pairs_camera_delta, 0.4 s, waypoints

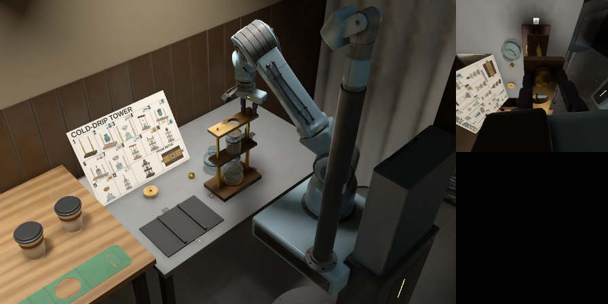R 60 -157 1742, 0 78 63, 83 36 -44, 35. Base. Camera 1285, 0 -78 -63

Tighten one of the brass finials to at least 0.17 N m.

position x=-1 y=+9 z=-11 rotation rx=+0.5 ry=-39.7 rz=-32.4 | base forward=+0 left=+0 turn_left=+0.0
